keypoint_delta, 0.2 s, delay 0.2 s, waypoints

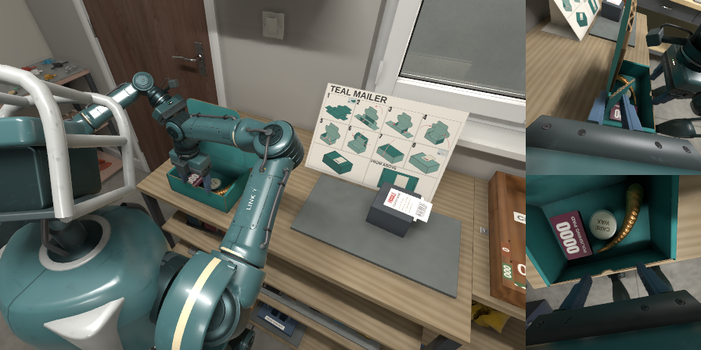R -217 613 615, 0 100 0, 88 0 -48, 79. L -243 530 779, 69 62 -37, -47 -1 -88, 25. Base. Camera 701, -1 69 73, 100 2 0

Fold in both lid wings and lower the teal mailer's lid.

R500512500496501499504500495 L506502505509500518491500486 B500500500
